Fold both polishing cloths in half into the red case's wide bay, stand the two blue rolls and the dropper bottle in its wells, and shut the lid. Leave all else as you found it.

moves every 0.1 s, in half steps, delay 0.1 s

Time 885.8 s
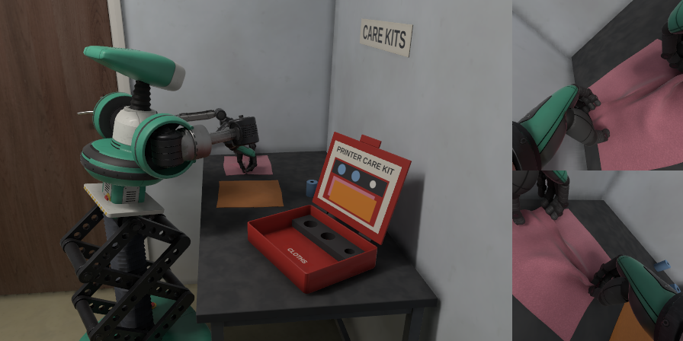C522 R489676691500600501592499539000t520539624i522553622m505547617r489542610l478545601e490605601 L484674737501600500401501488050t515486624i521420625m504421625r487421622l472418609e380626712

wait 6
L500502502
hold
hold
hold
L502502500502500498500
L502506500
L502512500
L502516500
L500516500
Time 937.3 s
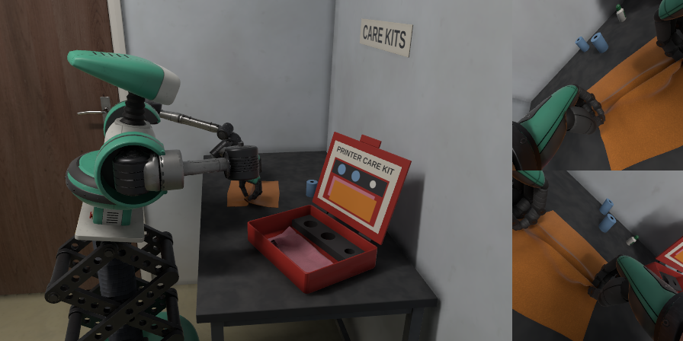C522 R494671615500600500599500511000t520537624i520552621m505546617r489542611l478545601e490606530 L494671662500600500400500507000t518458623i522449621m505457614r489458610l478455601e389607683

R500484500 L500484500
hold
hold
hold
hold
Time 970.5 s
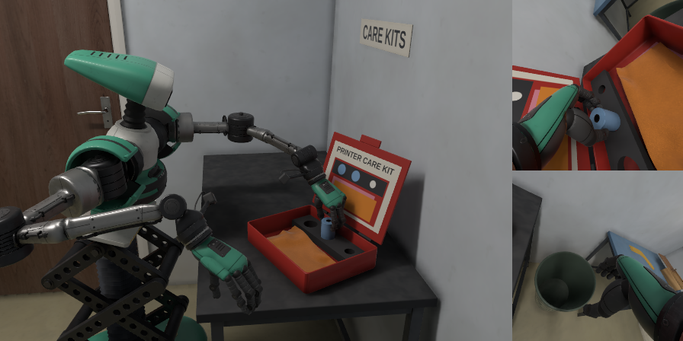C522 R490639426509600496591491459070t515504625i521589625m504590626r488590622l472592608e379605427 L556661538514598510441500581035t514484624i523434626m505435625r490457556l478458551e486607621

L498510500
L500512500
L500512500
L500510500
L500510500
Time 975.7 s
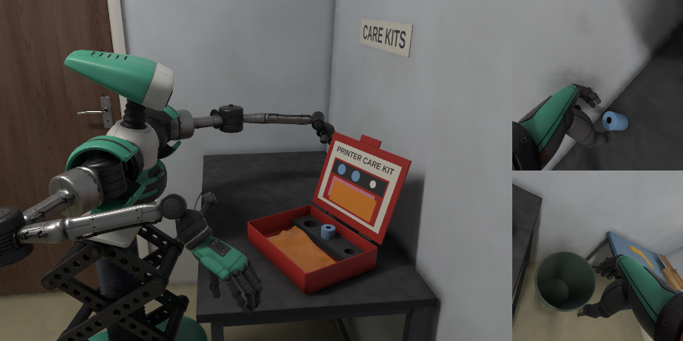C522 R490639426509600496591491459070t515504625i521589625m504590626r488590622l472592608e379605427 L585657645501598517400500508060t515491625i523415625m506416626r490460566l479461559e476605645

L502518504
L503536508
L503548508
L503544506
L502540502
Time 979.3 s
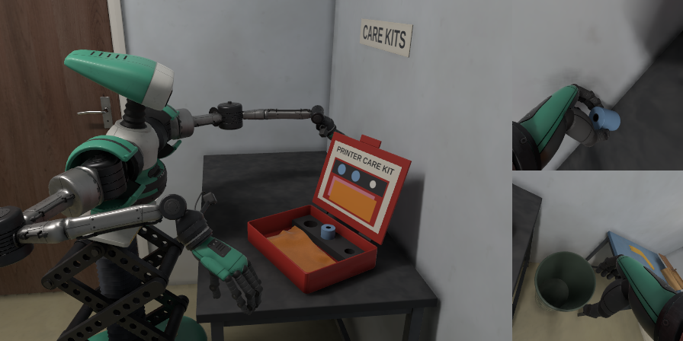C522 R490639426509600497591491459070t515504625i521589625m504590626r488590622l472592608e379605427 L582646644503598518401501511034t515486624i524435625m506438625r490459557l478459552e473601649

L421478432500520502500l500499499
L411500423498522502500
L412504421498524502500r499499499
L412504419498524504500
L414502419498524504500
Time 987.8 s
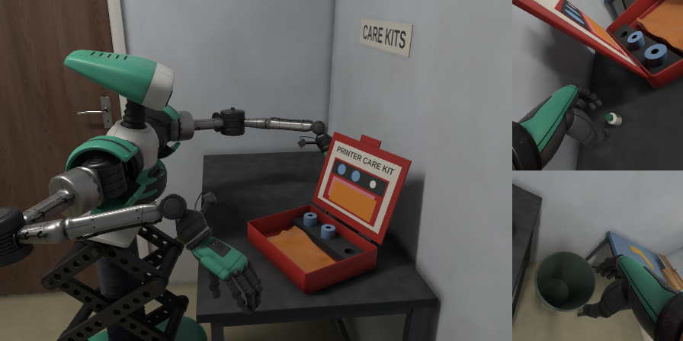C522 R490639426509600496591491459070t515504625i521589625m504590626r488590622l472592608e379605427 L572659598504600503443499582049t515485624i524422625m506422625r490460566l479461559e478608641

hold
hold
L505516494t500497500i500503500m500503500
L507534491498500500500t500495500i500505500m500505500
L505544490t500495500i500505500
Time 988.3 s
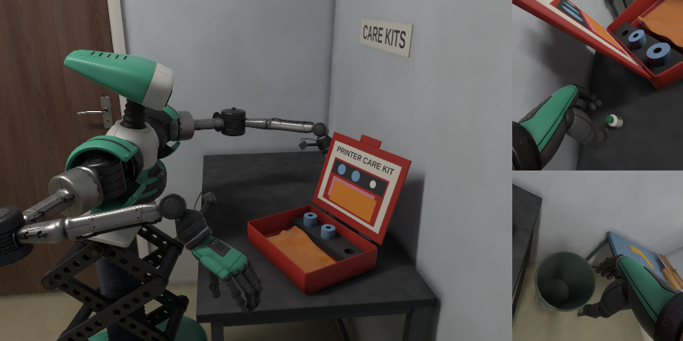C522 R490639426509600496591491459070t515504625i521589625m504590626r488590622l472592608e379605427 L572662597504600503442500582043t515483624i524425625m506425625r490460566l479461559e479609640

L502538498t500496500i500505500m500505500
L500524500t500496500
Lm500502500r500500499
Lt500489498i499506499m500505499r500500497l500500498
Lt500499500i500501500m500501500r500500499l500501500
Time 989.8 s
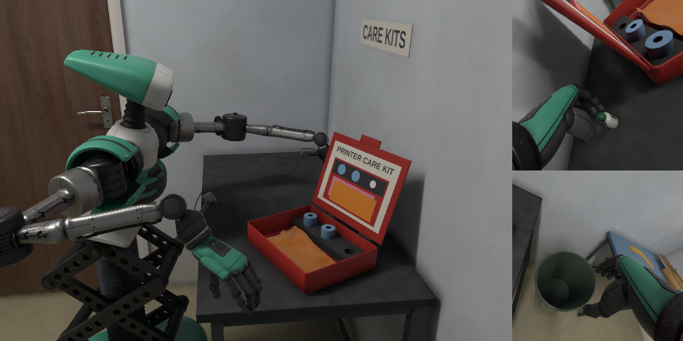C522 R490639426509600496591491459070t515504625i521589625m504590626r488590622l472592608e379605427 L573668597504600502442501582020t515471624i524437625m506436625r490460566l479461560e479612639

Lt500502500i500505500m500504500
Li500505500m500504500
Li500505500m500504500
Li500505500m500504500
Li500505500m500504500
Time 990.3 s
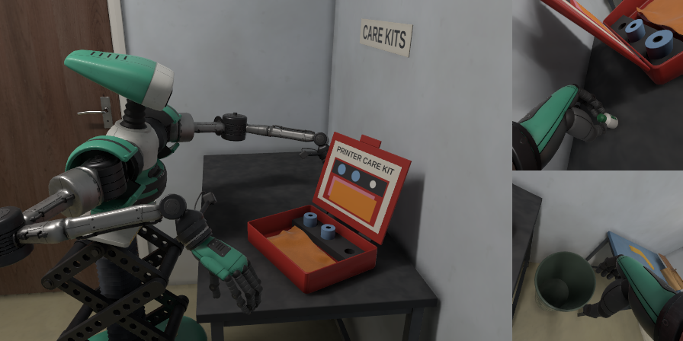C522 R490639426509600496591491459070t515504625i521589625m504590626r488590622l472592608e379605427 L573668597504600502442500582016t515474624i524445626m506442625r490460566l479461560e479612639

Li500505500m500505500
Li500500499m500505500
Lt501496500i499501499m500502500
Lt501486497i498507498m500503498r500500499l500500499
Lt502476493i497513496m500507495r500500497l500500497
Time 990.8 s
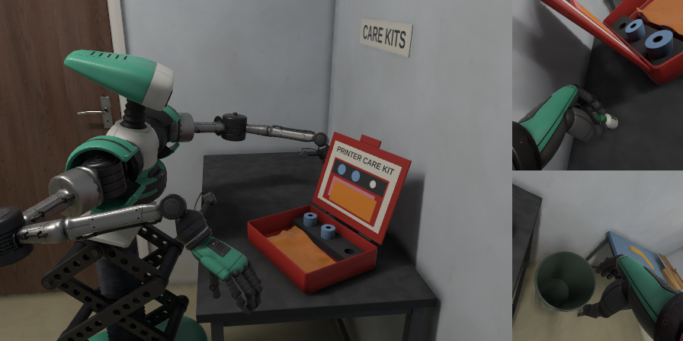C522 R490639426509600496591491459070t515504625i521589625m504590626r488590622l472592608e379605427 L573668597504600502442500582011t514473625i524446626m506448625r490460566l479461560e479612639

Lt503473491i496516494m499508495l501500497
Lt504473490i495518491m499508495r500500497
L498498500i495520491m500504498r500500497l501499498
L498478502t506474490i493523490m500504499l501500498
L495454506t508476491i493525489m500502500r500500497l500500498
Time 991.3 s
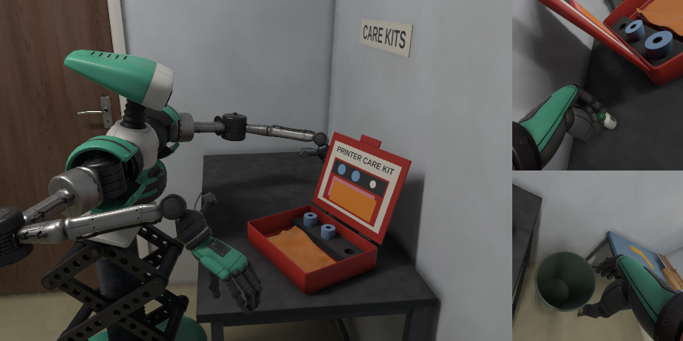C522 R490639426509600496591491459070t515504625i521589625m504590626r488590622l472592608e379605427 L572667597504600502442500582002t512467623i524444627m505455620r490460561l479460555e479611639

L475438526500500498500t507479493i494525490m500500502l500500498
L451438549502500498500i492523490m500499501r500499497l500500498
L427448561502500498500t508477492m500500501l500499498e435472590
L412458553502500498500t509474490i492522490m501500500r500499498l500499498e425474589
L399468520502498498500r500499498
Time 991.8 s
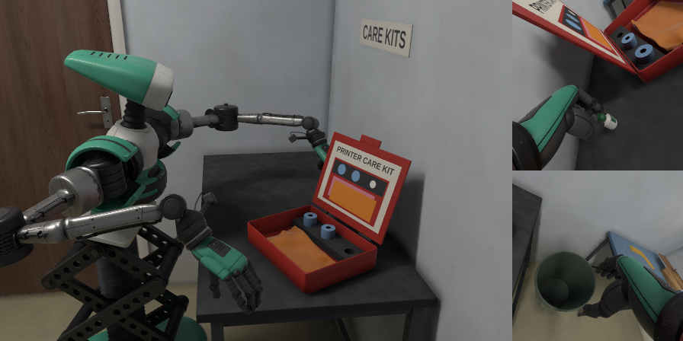C522 R490639426509600497591491459070t515504625i521589625m504590626r488590622l472592608e379605427 L559653607506600504442500582001t511468624i526447626m506456622r490459558l478459552e467605657

L396472479t510474490l500499499
L399476449502500500500m499500500r499499499
L404478436502500500500
L416482421502498498500t510474490i491523489m500499501r500499499
L435482409e507486495
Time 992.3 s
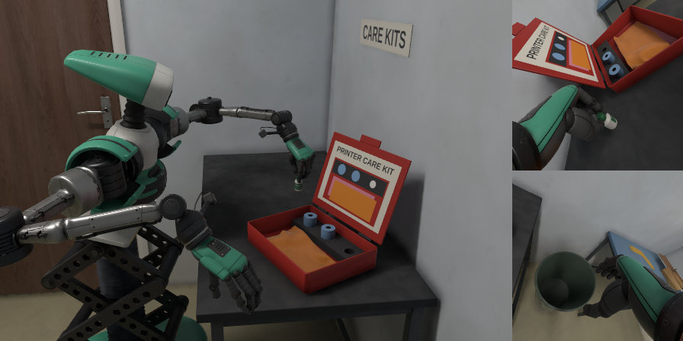C522 R490639426509600497591491459070t515504625i521589625m504590626r488590622l472592608e379605427 L535647596509599506441500581001t512467624i526447627m505455622r490458556l478458551e454603667

L472486397t511474489i491524488e543486468
L509492390i490526487e568488449
L537498391498500504500t511475490i490525488
L553498395t511475490i492524489
L559496397498500502500i491525489
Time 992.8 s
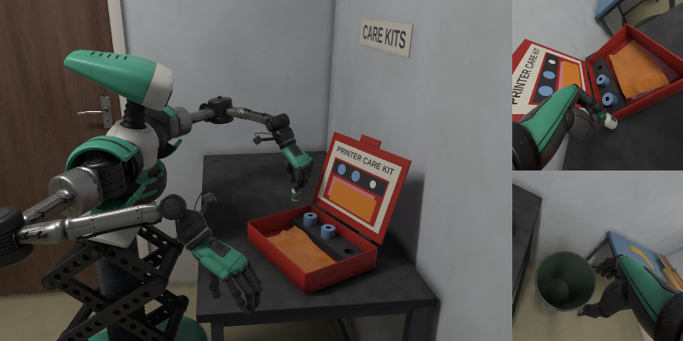C522 R490639426509600496591491459070t515504625i521589625m504590626r488590622l472592608e379605427 L537645569507600506441499581002t513467623i526445627m506455622r490457556l478458551e470600653

L559498397t511475490i491526488
L557498397498500500500e556494403
L559500397e549494396
L559500397498500500500t511474489m500498501e542498388
L559500397e534504379
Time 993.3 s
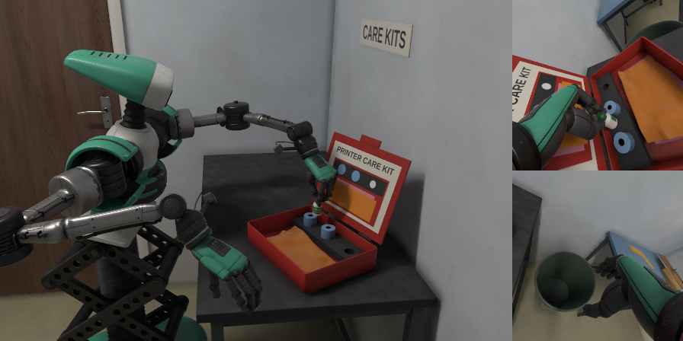C522 R490639426509600496591491459070t515504625i521589625m504590626r488590622l472592608e379605427 L552645542505600505441499581002t513467624i526445627m506455622r490457556l478458551e485600626

L559498397496498500500e525504370
L558500399
L553506413498500500500
L543518432
L530534461t512474489i491527487
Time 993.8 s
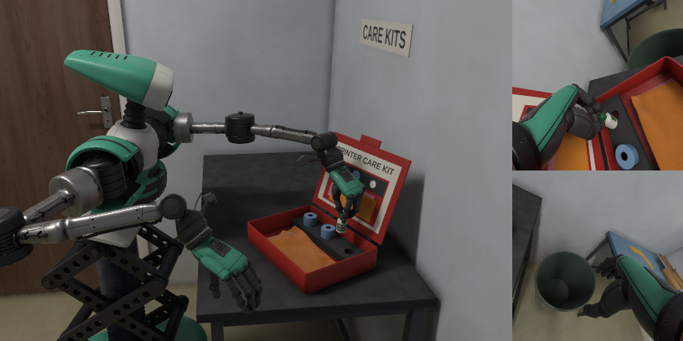C522 R490639426509600496591491459070t515504625i521589625m504590626r488590622l472592608e379605427 L565647519503600504441499581002t513467624i526445627m506455622r490457556l478458551e486601590

L520546484
L514550499t513474489m500497502
L510542503
L506526503
hold
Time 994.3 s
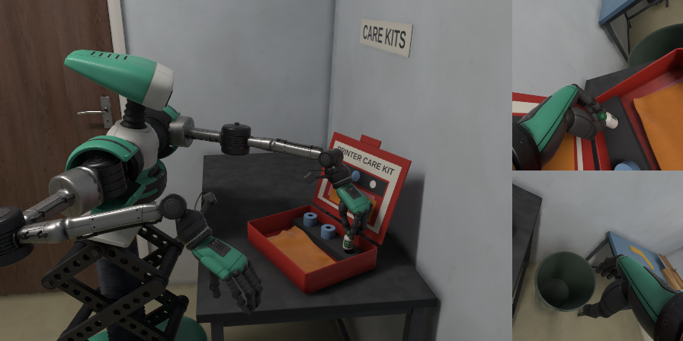C522 R490639426509600496591491459070t515504625i521589625m504590626r488590622l472592608e379605427 L568657517504600504441499580004t516468624i525444627m506452624r490457556l478458551e484606581

Lt510474489i492527487m499508494
hold
hold
Lt508475490m501500500
hold
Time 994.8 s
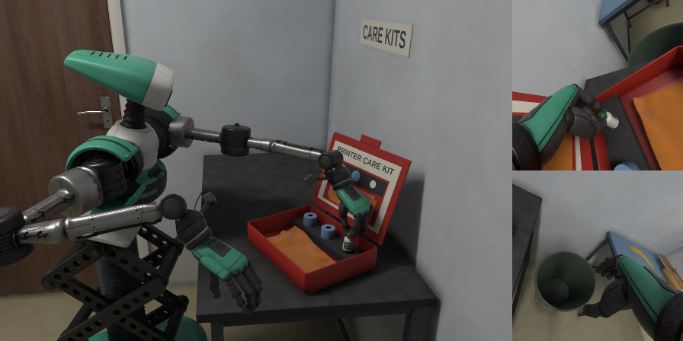C522 R490639426509600496591491459070t515504625i521589625m504590626r488590622l472592608e379605427 L568657517504600504441500580001t517468624i526444627m505460618r490457556l478458551e484606581

hold
hold
L502498504492500497500
L505498509484500496500
L507500513480500496500
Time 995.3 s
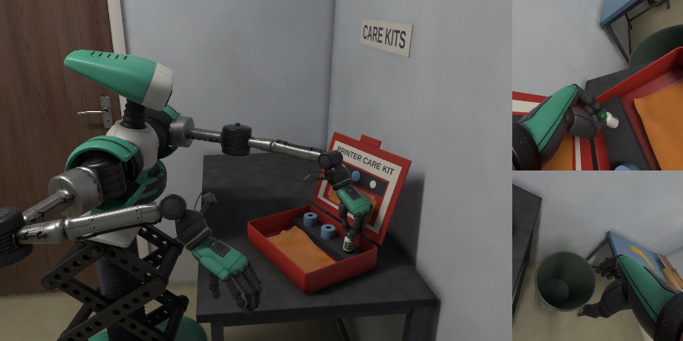C522 R490639426509600497591491459070t515504625i521589625m504590626r488590622l472592608e379605427 L569657517506600499441504580001t517468624i526444627m505459619r490457556l478458551e485608587

L505498509482500496500
hold
L500496502496500500500
L498498500
hold
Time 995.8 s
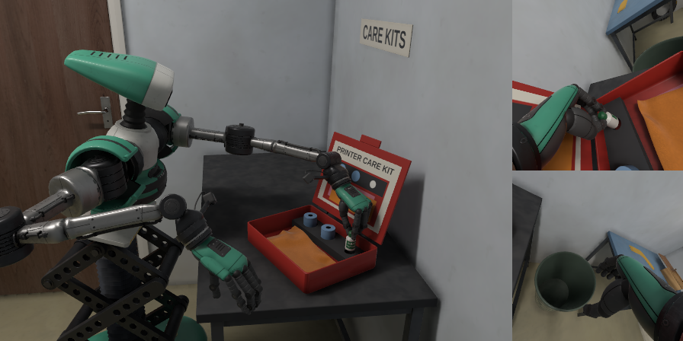C522 R490639426509600496591491459070t515504625i521589625m504590626r488590622l472592608e379605427 L570657518507599491441512580001t517468624i526444627m505459619r490457556l478458551e486610593

hold
hold
Lt507475490i491528486
hold
hold
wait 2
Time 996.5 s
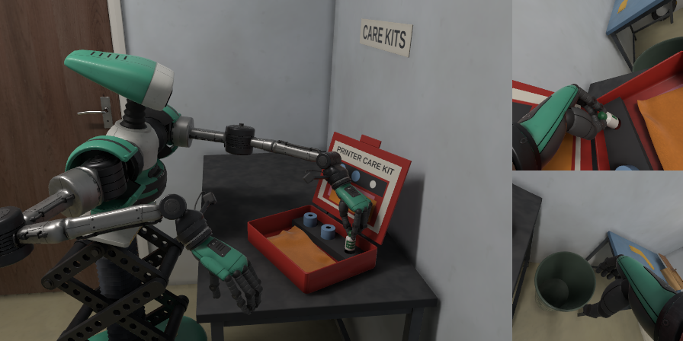C522 R490639426509600496591491459070t515504625i521589625m504590626r488590622l472592608e379605427 L570657518507599491441512580001t517468624i526445627m505459619r490457556l478458551e486610593

L498500500
hold
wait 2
L500500500
L498504500
L498508500
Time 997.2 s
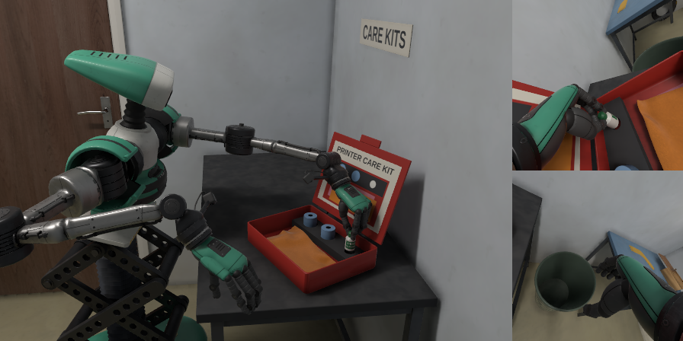C522 R490639426509600496591491459070t515504625i521589625m504590626r488590622l472592608e379605427 L569657518507599491441512580001t517468624i526445627m505459619r490457556l478458551e486610594

L498508502
L500506500
L500506500
L498506500
L500506500t507476491i491528487
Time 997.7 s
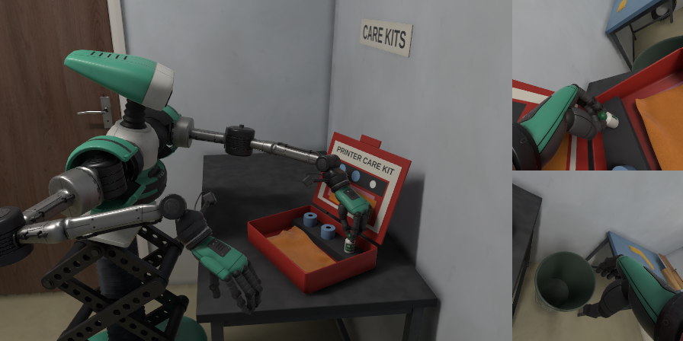C522 R490639426509600496591491459070t515504625i521589625m504590626r488590622l472592608e379605427 L569660518507599491441512580001t516468624i526445627m505459619r490457556l478458551e486611594

L500506500
L500508500i491529486
L500510500
L500512500
L498512500
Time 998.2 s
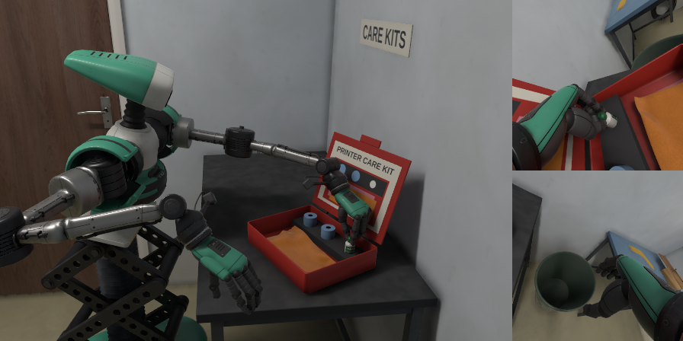C522 R490639426509600496591491459070t515504625i521589625m504590626r488590622l472592608e379605427 L569662518507599491441512580002t516468624i525445627m505459619r490457556l478458551e486612593

L498512500
L500510500
L500510500
L500510500
L500512502
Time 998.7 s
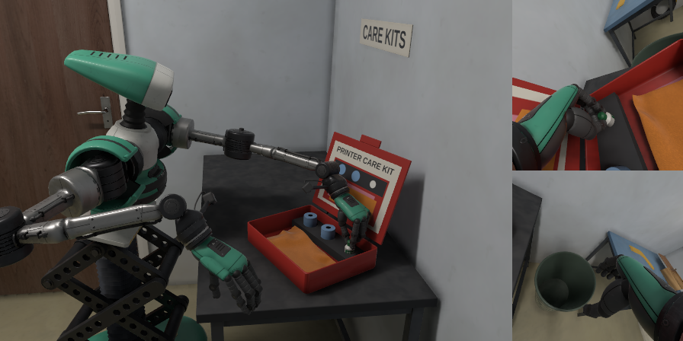C522 R490639426509600496591491459070t515504625i521589625m504590626r488590622l472592608e379605427 L569665518507599491441512580002t516468624i525445627m505459619r490457556l478458551e486614593

L500510502
hold
L500500500
Lt507476491i492527487
hold
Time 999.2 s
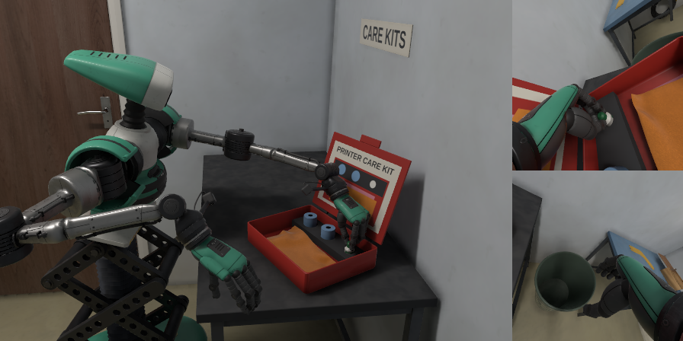C522 R490639426509600496591491459070t515504625i521589625m504590626r488590622l472592608e379605427 L569666518508599491441512580001t516468624i525445627m505459619r490457556l478458551e486614593

Li491528487
hold
Li490528486
Lt505484495i494517493
L502498502t502496499i498504499
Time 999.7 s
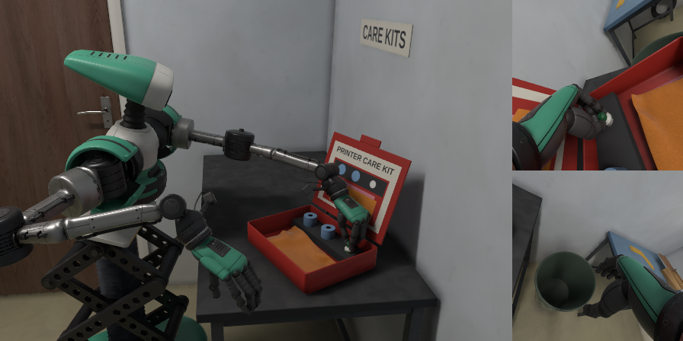C522 R490639426509600496591491459070t515504625i521589625m504590626r488590622l472592608e379605427 L569666518508599491441512580001t515468624i527446627m505459619r490457556l478458551e486614593

Lt501501500i499499500m500499500
L500496500t501502500i499498500m500498500
L500494500t501501500i500495501m500497500
L500490502t501501500i500495501m500497501
L500482500502500502500t501504500i499493499m501488503r500501502l500501502
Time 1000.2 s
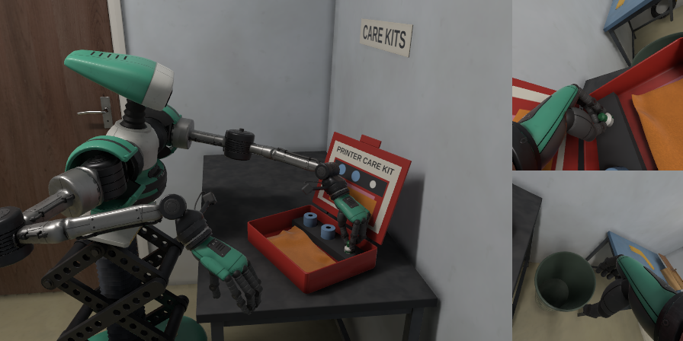C522 R490639426509600496591491459070t515504625i521589625m504590626r488590622l472592608e379605427 L569665518508599491441512580008t515472624i526443628m505456619r490457556l478458551e486614593

L496462496508500503500t500509500i498486498m501480505r500502506l500502504
L489442491514498503500t500513500i499483498m501476505r500501504
L483424492520490504500t500515500i499482499m500480503l501501505
L474418495520482502500t500513500i499487500m500482501r500500502
L468418503514472497500t500506500l501500504
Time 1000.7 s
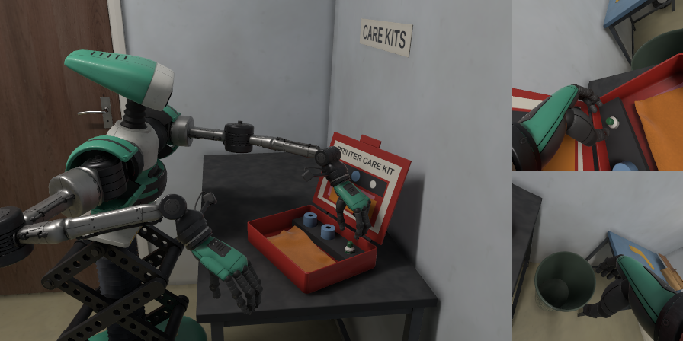C522 R490639426509600496591491459070t515504625i521589625m504590626r488590622l472592608e379605427 L566650517505600503436501577052t515489625i524421626m506425625r490459561l479461557e486604590

L467428513509464493500t500501500m500493500r500500502l500500502e507442547
L472432519505462490500t500497500r500500502
L480434522501464490500
L489436525493466485500r500500502
L499440530490470481500
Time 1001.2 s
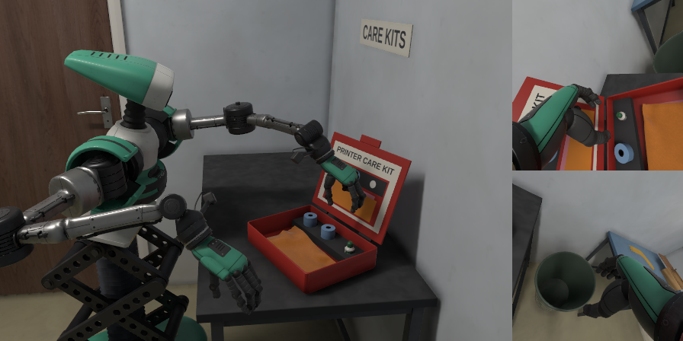C522 R490639426509600497591491459070t515504625i521589625m504590626r488590622l472592608e379605427 L560632522512599508415506553056t515489625i523418626m506418625r490459564l479461559e487591602

L505442535486472478500r500500502
L508442535486472476500r500501501e492470541
L511442533486470476500e491470531
L511442533486470476500e491474525
L511442533486470478500e492478521
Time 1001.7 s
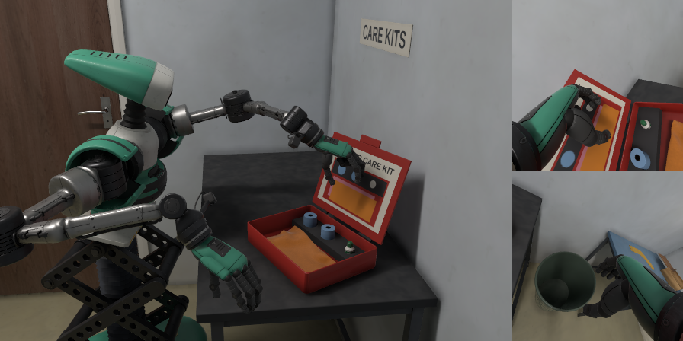C522 R490639426509600497591491459070t515504625i521589625m504590626r488590622l472592608e379604427 L563617530531595502408529527056t515488625i523418626m506418625r490460566l479461559e485584612

L509442533486472476500e492478517
L511442533486472476500e493480513
L511442533486472476500
L511446533486470478500
L519448534486472476500
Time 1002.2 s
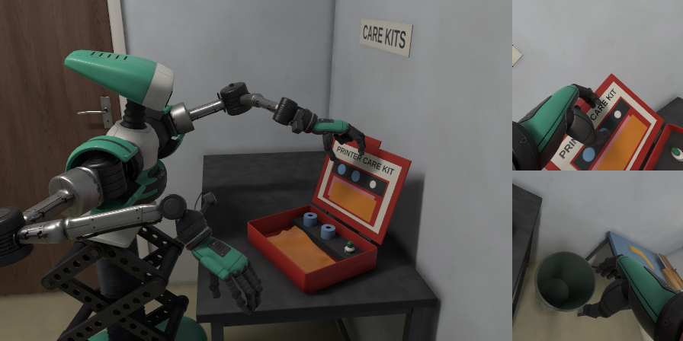C522 R490639426509600496591491459070t515504625i521589625m504590626r488590622l472592608e379605427 L567602539549587501413549499056t515488625i523418626m506418625r490460566l479461559e483579615

L534454540490472477500
L555464548496472478500
L575478550500474478500e505504474
L580498546502480480500e507512471
L555528530501488486500e508520483
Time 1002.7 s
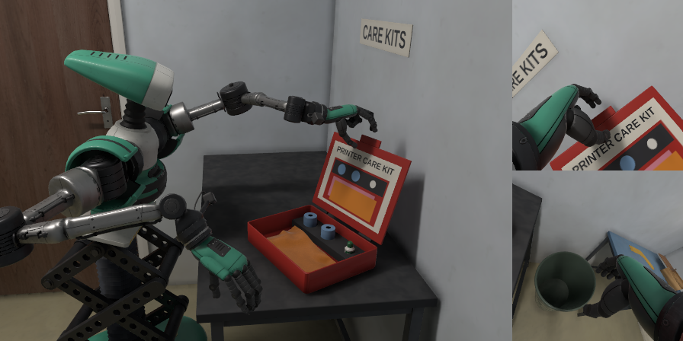C522 R490639426509600496591491459070t515504625i521589625m504590626r488590622l472592608e379605427 L582594551564576510427565478056t515488625i523418626m506418625r490460566l479461559e484579611

L525550515e508524497
L504554502
L496542498
L494524497
hold
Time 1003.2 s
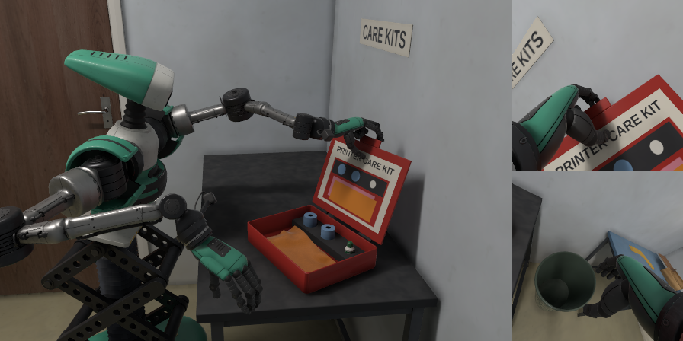C522 R490639426509600496591491459070t515504625i521589625m504590626r488590622l472592608e379605427 L585605552566574512429567477056t515488625i523418626m506418625r490460566l479461559e485584611

hold
hold
L481496490498506498500t500496500i500503500m500504501
L458488478498510496500t500491500i500509500m500509501
L439480466499514494500t500488500i500512500m500512500
L426478458497514494500t500498499i500501499m500500499e492482523
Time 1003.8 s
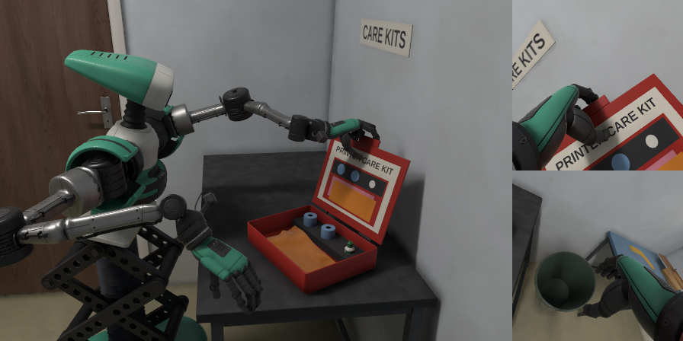C522 R490639426509600496591491459070t515504625i521589625m504590626r488590622l472592608e379605427 L579603549568573508430568480045t515482625i524422626m506424626r490460566l479461559e484583614

L420484456497516494500t500493498i500502499m500500498r500499498l500500499e490478521
L420492456497516494500t501485496i499506498m500504497r500500497l501500497
L420498456497518494500t502479494i499511498m500509497
L418510457497518494500t502479493i499514497m500513497r500500497l501499497
L420520458497516494500t501485496i499513498m499511498r500500497l500500498e499500506
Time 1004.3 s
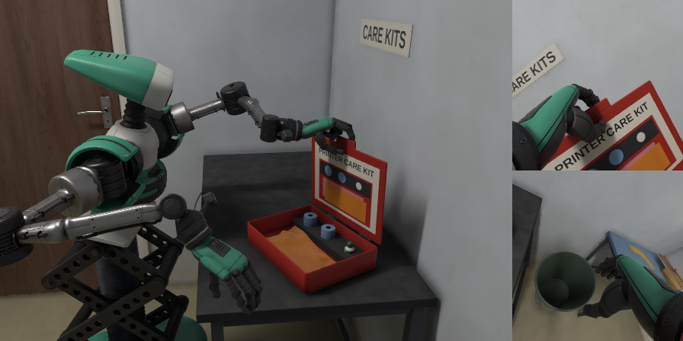C522 R490639426509600497591491459070t515504625i521589625m504590626r488590622l472592608e379605427 L559600537573568496432572488016t517462620i523429624m506433622r490460562l479461556e483580619

L424530460496516496500t500493499i499512498r500500497l500500498e500500500
L428538460496518496500t498522507i501498501m500491504r499500506l500501505e502506500
L429546463496518496500t497527507i502497501m501489505r499500508e507518495
L433556465494518495500i502497501r499500509e509524493
L439566466494518495500t499506501m500498500r500499507e509524487
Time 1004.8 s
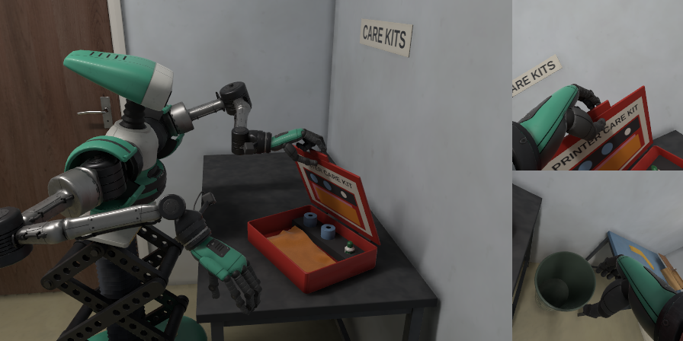C522 R489639426509600497591491459070t515504625i521589625m504590626r488590622l472592608e379605427 L538607526575564484435576495033t515476624i524426626m506430626r490460563l479461559e484582617

L445574468494520495500t500498500i501506500r500499506
L449576469494520495500t501496499i500508499m500501499r500499506
L453576471494520495500i499507499m500501500r500499505
L458580476494520495500i499507499e510540485
L468584481494520495500i499507498e508536485
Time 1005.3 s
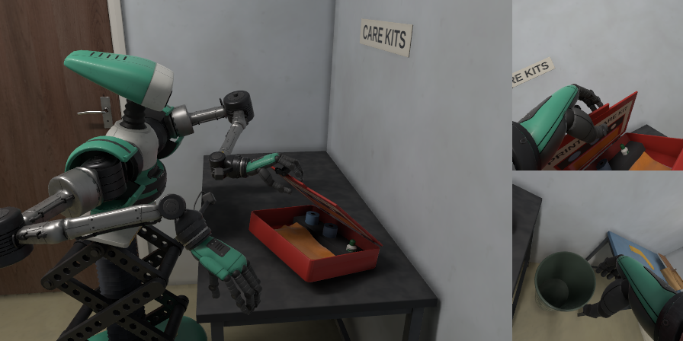C522 R489639426509600497591491459070t515504625i521589625m504590626r488590622l472592608e379605427 L522623517575559471439579502032t515476624i524428626m506430625r490460566l479461560e486590612

L475582485494518495500e507536489
L481580488494516495500e507540491
L481570488494516495500i500498500r500500499e505552494
L479564490496514496500i500497501e502560500
L483560492498512498500i500497501r500500498
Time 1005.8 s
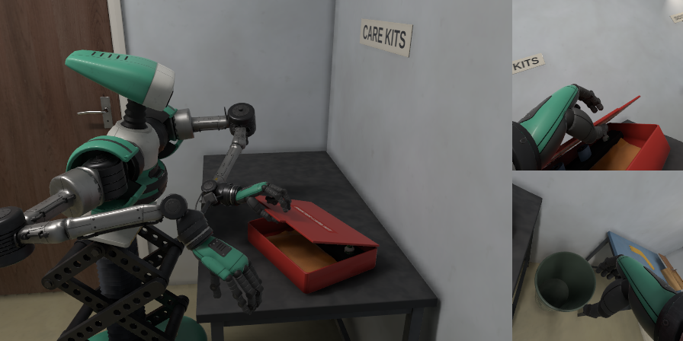C522 R490639426509600496591491459070t515504625i521589625m504590626r488590622l472592608e379605427 L516642513573554458443582507030t516476624i524433625m506431625r490459569l479461560e488602609

L486556495496512498500t499499500r500500498
L490554497496512498500t499499501r500500498e498544504
L492550497498510498500e495550510
L494544497498508498500
L494536499498508498500t499498500
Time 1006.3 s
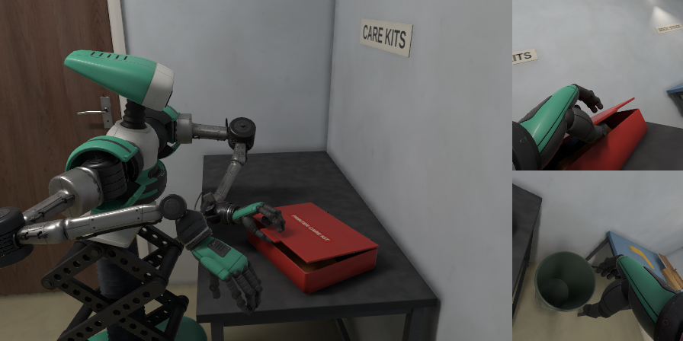C522 R490639426509600496591491459070t515504625i521589625m504590626r488590622l472592608e379605427 L512656511570551450446584510030t515476625i524431625m506431625r490460567l479461560e487614610

L496534500498508498500
L502530500t498507501
L504526500500502500500t497513502
L502512500t499506500
L500506500t499504500e498510504
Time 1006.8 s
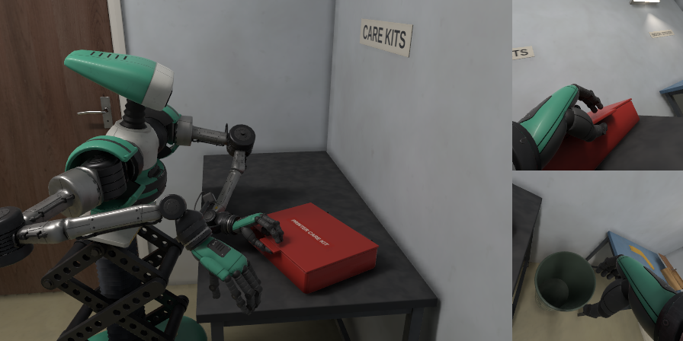C522 R490639426508600497591491459070t515504625i521589625m504590626r488590622l472592608e379605427 L512662511569549447448585511030t515476625i524431625m506431625r490459566l479461560e486617610

L500506500t500502500e497510506
Lt501498500
Lr500501499
hold
L498504498t500502500i500497500m500497500r500502499
L486502482500500502500t500508500i500491500m500491500e497520494
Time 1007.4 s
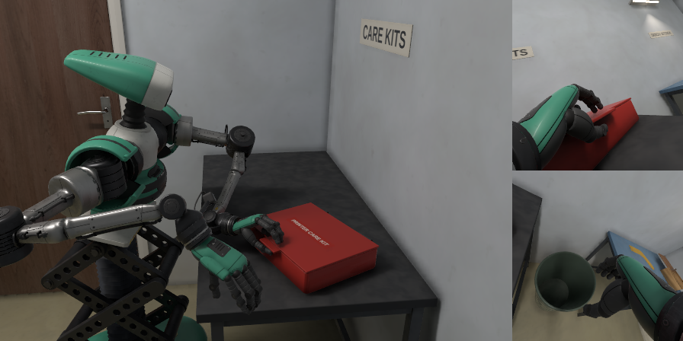C522 R490639426509600496591491459070t515504625i521589625m504590626r488590622l472592608e379605427 L512663511569549447448585512031t515477625i524431625m506431625r490459566l479461560e486618610

L473500465501500506500t500513500i500486500m500486500e493536487
L474490457503500510500t500516500i500484500m500484500e491538485
L484476458504498517500e493526487
L504454464508496525500i500494500m500494500
L519440474511494531500r500499501
